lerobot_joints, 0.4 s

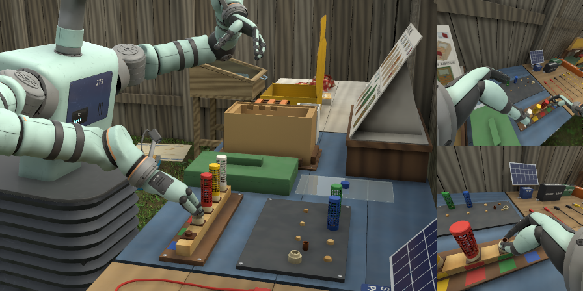R joints 68 90 -71 133 43 -58 151, 515 -241 911, 34 54 -77, 85 -53 0, 3, tips 13 27 104, 13 48 105, 5 37 60. L joints 86 71 -31 116 116 -80 113, 481 86 1185, -9 -78 -62, -99 2 13, 81, tips 13 10 103, 18 -89 104, 3 -89 105. Torso joints 186. Base. Camera 926 -1178 1351, -35 89 -29, 93 36 0
{"right_j1.pos": 67.9, "right_j2.pos": 90.3, "right_j3.pos": -70.9, "right_j4.pos": 132.9, "right_j5.pos": 42.9, "right_j6.pos": -57.9, "right_j7.pos": 151.1, "right_grip.pos": 4, "right_thumb_x.pos": 12.9, "right_thumb_y.pos": 26.7, "right_thumb_z.pos": 104.4, "right_index_x.pos": 13.4, "right_index_y.pos": 47.9, "right_index_z.pos": 105.1, "right_middle_x.pos": 4.8, "right_middle_y.pos": 36.6, "right_middle_z.pos": 59.6, "left_j1.pos": 85.9, "left_j2.pos": 70.9, "left_j3.pos": -31.1, "left_j4.pos": 116.1, "left_j5.pos": 116.2, "left_j6.pos": -80.3, "left_j7.pos": 113.3, "left_grip.pos": 100, "left_thumb_x.pos": 12.7, "left_thumb_y.pos": 10.3, "left_thumb_z.pos": 103.3, "left_index_x.pos": 17.8, "left_index_y.pos": -89.0, "left_index_z.pos": 104.3, "left_middle_x.pos": 3.4, "left_middle_y.pos": -89.5, "left_middle_z.pos": 105.3, "t1.pos": 185.9, "forward.pos": 0.0, "left.pos": 0.0, "turn_left.pos": 0.0}

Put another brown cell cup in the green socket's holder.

{"right_j1.pos": 68.0, "right_j2.pos": 90.2, "right_j3.pos": -70.9, "right_j4.pos": 132.9, "right_j5.pos": 43.0, "right_j6.pos": -57.9, "right_j7.pos": 151.1, "right_grip.pos": 4, "right_thumb_x.pos": 13.4, "right_thumb_y.pos": 26.2, "right_thumb_z.pos": 104.4, "right_index_x.pos": 13.4, "right_index_y.pos": 48.0, "right_index_z.pos": 105.2, "right_middle_x.pos": 4.8, "right_middle_y.pos": 36.4, "right_middle_z.pos": 59.7, "left_j1.pos": 85.9, "left_j2.pos": 70.9, "left_j3.pos": -31.1, "left_j4.pos": 116.1, "left_j5.pos": 116.2, "left_j6.pos": -80.2, "left_j7.pos": 113.3, "left_grip.pos": 100, "left_thumb_x.pos": 12.7, "left_thumb_y.pos": 10.2, "left_thumb_z.pos": 103.3, "left_index_x.pos": 17.8, "left_index_y.pos": -89.0, "left_index_z.pos": 104.3, "left_middle_x.pos": 3.4, "left_middle_y.pos": -89.4, "left_middle_z.pos": 105.3, "t1.pos": 185.9, "forward.pos": 0.1, "left.pos": 0.1, "turn_left.pos": 0.0}
